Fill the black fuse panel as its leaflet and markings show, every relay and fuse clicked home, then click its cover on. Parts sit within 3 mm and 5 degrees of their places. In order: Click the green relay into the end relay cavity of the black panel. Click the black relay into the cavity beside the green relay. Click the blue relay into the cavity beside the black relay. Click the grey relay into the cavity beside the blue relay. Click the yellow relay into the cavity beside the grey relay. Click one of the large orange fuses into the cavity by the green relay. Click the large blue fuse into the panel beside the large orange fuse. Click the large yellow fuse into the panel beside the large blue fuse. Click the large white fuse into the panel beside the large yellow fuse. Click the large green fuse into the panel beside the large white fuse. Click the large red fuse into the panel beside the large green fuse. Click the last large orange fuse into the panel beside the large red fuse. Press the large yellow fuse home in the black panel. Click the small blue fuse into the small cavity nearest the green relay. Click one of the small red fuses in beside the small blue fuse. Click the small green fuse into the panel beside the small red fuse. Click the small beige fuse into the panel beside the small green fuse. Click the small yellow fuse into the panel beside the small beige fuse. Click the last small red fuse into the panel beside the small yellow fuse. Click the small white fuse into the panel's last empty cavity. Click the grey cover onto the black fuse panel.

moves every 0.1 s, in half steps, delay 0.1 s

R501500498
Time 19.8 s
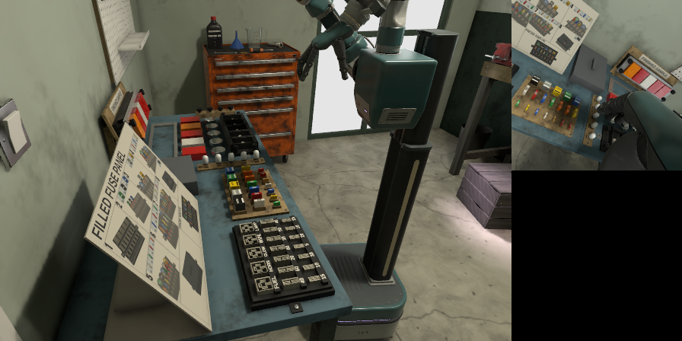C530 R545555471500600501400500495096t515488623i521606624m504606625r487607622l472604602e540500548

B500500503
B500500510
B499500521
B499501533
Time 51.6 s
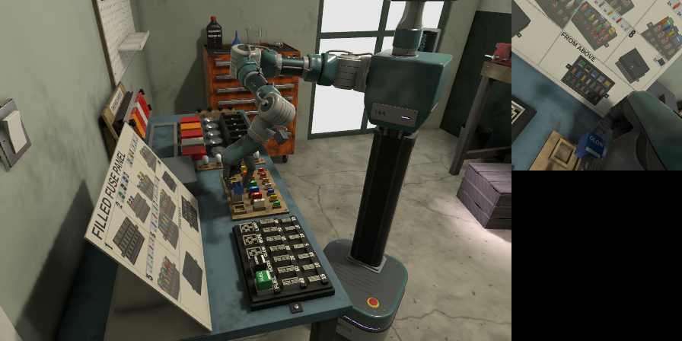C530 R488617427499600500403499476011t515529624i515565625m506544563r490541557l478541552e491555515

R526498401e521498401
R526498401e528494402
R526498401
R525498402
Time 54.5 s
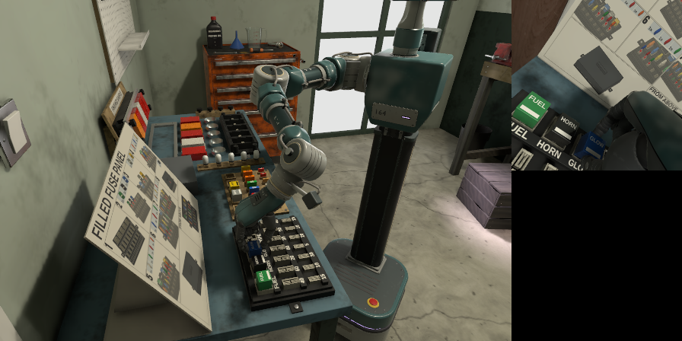C530 R499626381500600500403500476011t515528624i515565625m506545562r490542556l478542551e509561468

R504496501t501511497i502489497
R504498501t500499500i500499500
Ri500501500
Rt500498500i500501500
R503496500t500498500i500501500
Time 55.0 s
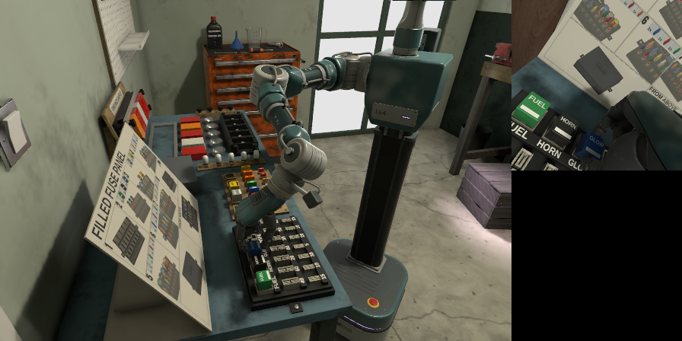C530 R499626381500600500403500476014t515527624i515567626m506545562r490542556l478542551e509561468

R502492501t500497500i500502500
R503478503t500495500i500506499m500499504r500500503l500499503
R502464510i500505500m500498507r500499504
R496464531m500499508r500497505l501498506e483474525
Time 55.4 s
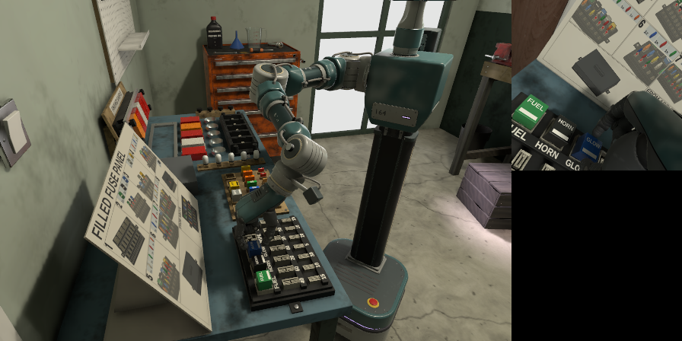C530 R499623381500600499403500476019t515523624i515571625m506544564r490542558l478541552e508560469

R490476557m500499507r500499506
R482486578m500500505l500500503
R482494590m500500502r500501503l500500502
R482498596m500501502r500500502l500500502
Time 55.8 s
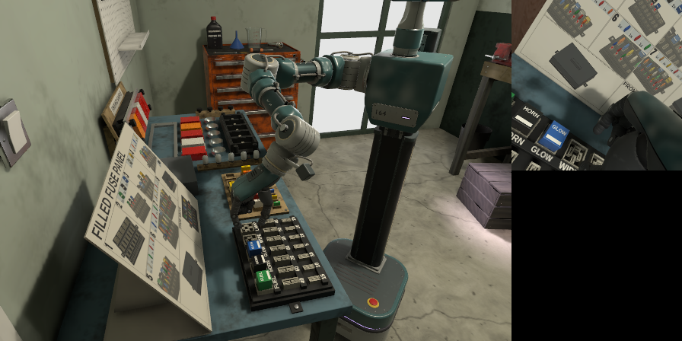C530 R496618394500600499403500476022t515521624i515573626m506543573r490541564l478540557e502555479

R482500596502500501500
R481500595e472492587
R479500596
R481498598
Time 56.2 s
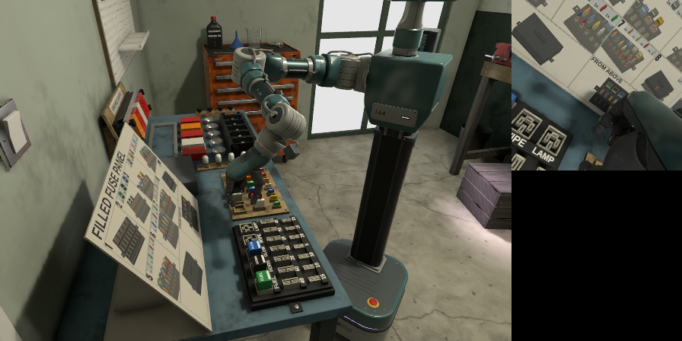C530 R491618415499600499403499476022t515521624i515573626m506544574r490540565l478540559e494554498

R481500595
R484506582
R487516566
R493524542503500500500
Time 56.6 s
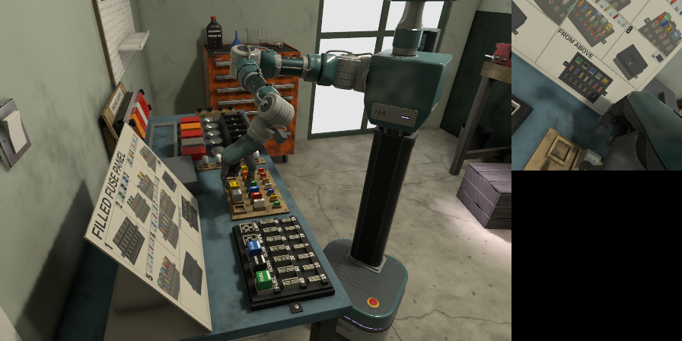C530 R487619434499600499403499476022t515521624i515573626m506544574r490540566l478540559e491555518

R497526521
R502518507
hold
hold
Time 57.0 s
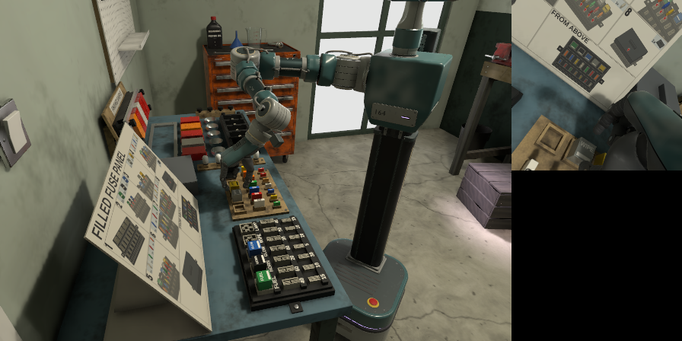C530 R486623438499600500403499476022t515521624i515573626m506544574r490540566l478540559e491558523

hold
R502512501e500498500
R502526501
R502526501
R503520500
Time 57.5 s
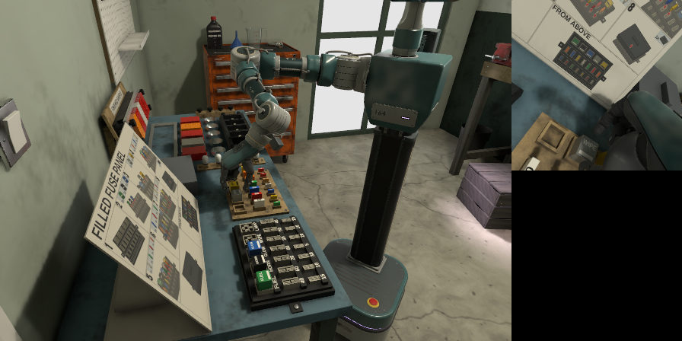C530 R486626438499600500403499476022t515521624i515573626m506544574r490540566l478540559e491558523

R503510500
hold
hold
Rt500502501i500496500
Rt500504501i500494500
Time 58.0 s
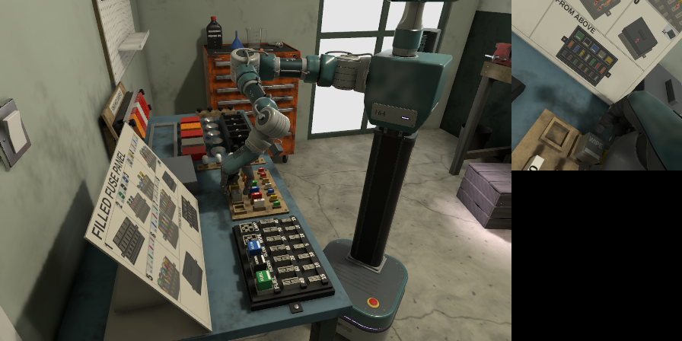C530 R486629438499600500403499476022t515521624i515573626m506544574r490540566l478540559e491559522

Rt500504500i500494500
Rt500506500i500494500
Rt500506500i500494500
Ri500494500
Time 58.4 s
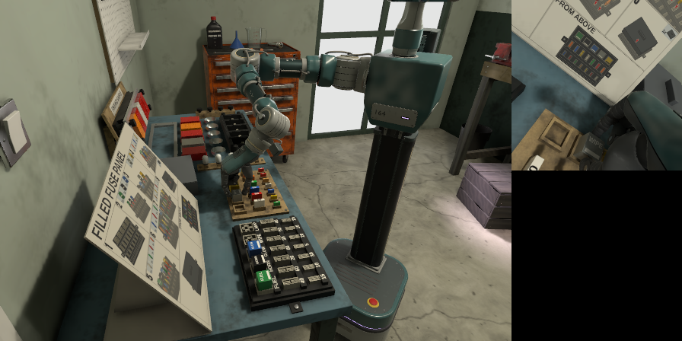C530 R486629438499600500403499476015t515525625i515567626m506544574r490540566l478540559e491559522

Rt500504499i501494499
Rt501512496i502487495m500500498r500500498l501500498
Rt502520493i504480492m500500497r500500497
Rt502522492i503480492l501500497
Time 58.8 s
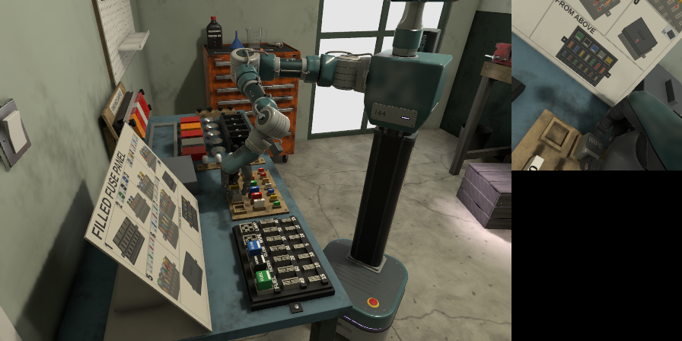C530 R486629438499600500403499476012t515527625i515564626m506544574r490540565l479540559e491559522

R504496501t502523493i503480493m500500497r500500497
R504480501t502522493m500500497r500500497l500500498
R503460497m500500497l500500498
R506446484m500500497r499500497l500500498
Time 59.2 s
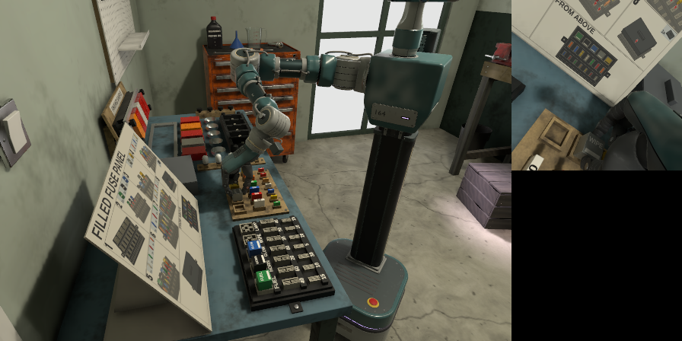C530 R486628438499600500403499476011t515528624i515564625m507544570r491540561l479540556e491559523

R510444464
R518462434m500500497r500501497l500501498e504476435
R524484409
R526496398m500500497r500501498l500501498
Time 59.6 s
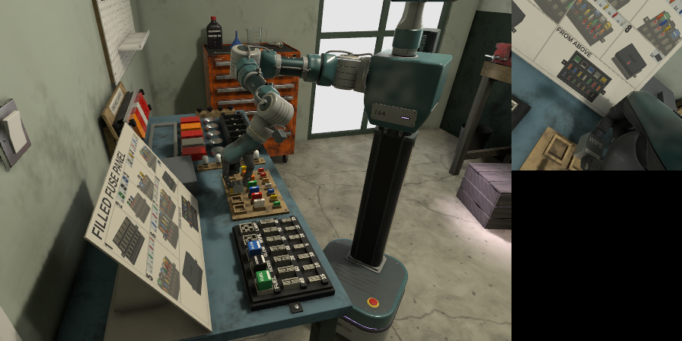C530 R488618431499600500403499476011t515528624i515564625m507544567r490540559l479540553e491555516

R526498398
R526500401
R525500405m500501498r500501499l500501499e532502406
R523504416e532504421
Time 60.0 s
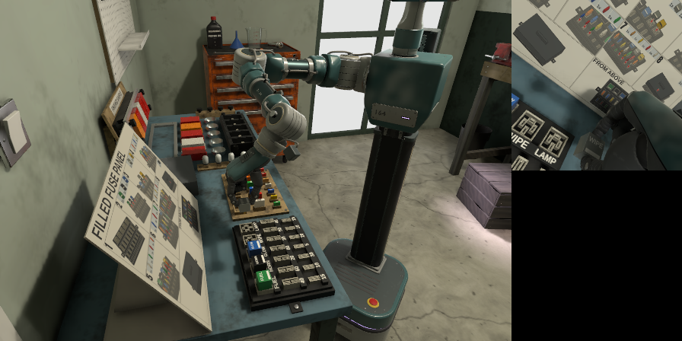C530 R493618408500600501403500476011t515528624i515564625m507544564r490541557l478541552e495554494

R520508429e530508436
R514516451r499501500
R508520473
R504514490
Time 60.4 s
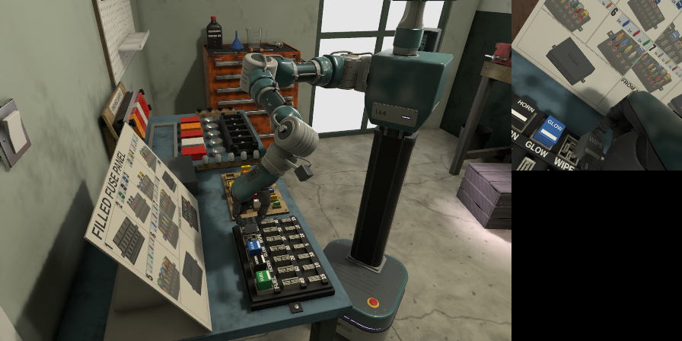C530 R497620393500600501403500476012t515528624i515564625m507545562r490542556l478542551e502556479

hold
hold
hold
R502502501
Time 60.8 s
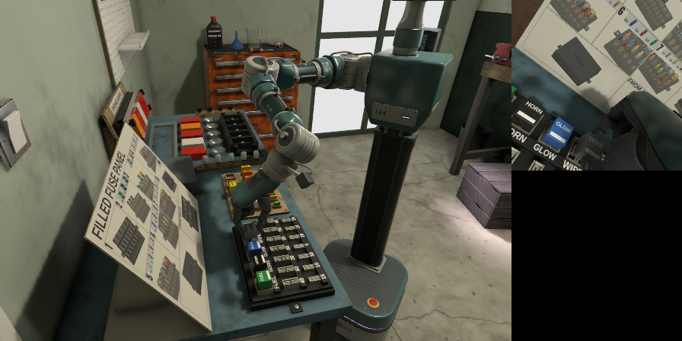C530 R497622392500600501403500476012t515528624i515564625m507545562r490542556l478542551e503557478

R502506501
R502510501
R502512501
R503514500
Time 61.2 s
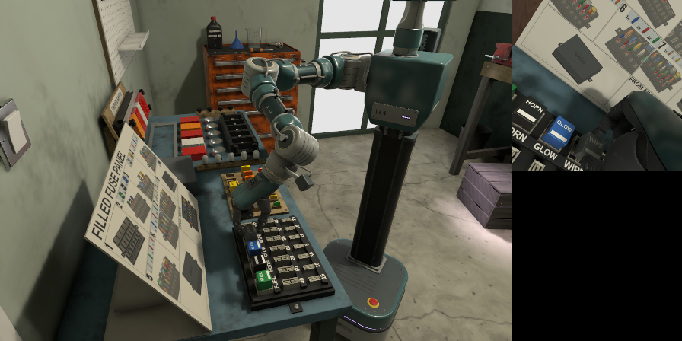C530 R497624392500600501403500476012t515528624i515564625m507545562r490542556l478542551e502558478

R503518500
R503528503
R502536507
R502536507
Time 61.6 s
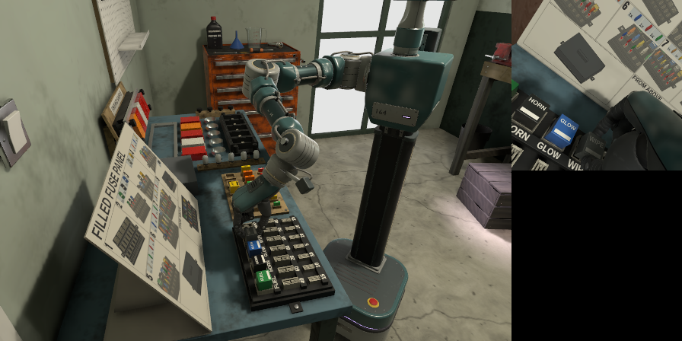C530 R497625391499600499403499476011t515528624i515564625m507545562r490542556l478542551e503559477

R502526504501500498500
R503508503
R502494501
R503492500
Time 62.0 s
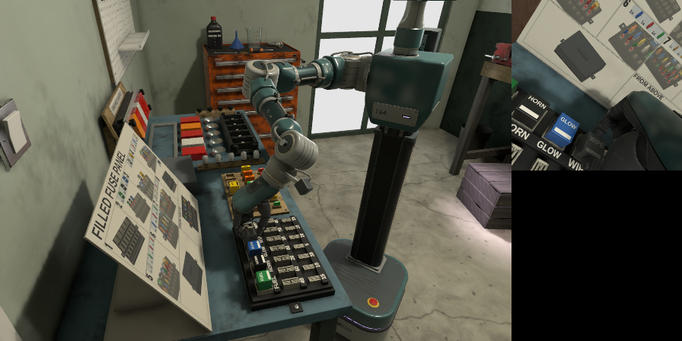C530 R497626392500600500403500476012t515528624i515564625m507545562r490542556l478542551e502560478

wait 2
R503496503t501511497i502489497
R502498501t500499500i500499500
Ri500501500
R504498501t500499500i500502500
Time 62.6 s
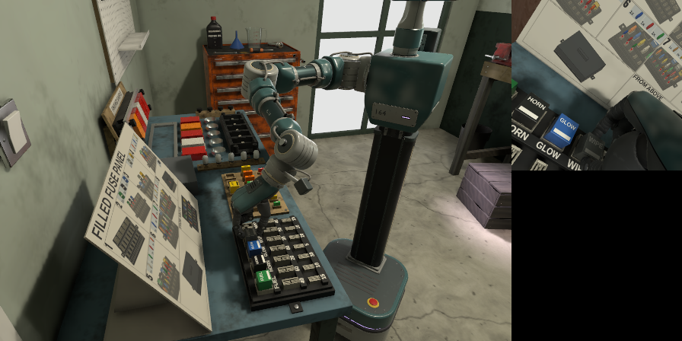C530 R496626392500600500403500476015t515525624i515565625m507545562r490542556l478542551e502560478

R504496501t500499500i500502500
R504492501t500498500i500502500e501494498
R503478503t500495500i500506500m500499504r500499502l500499503e501486498
R501466508t500496500m500498507r500498506e496480510
R495464530m500499508l501498506
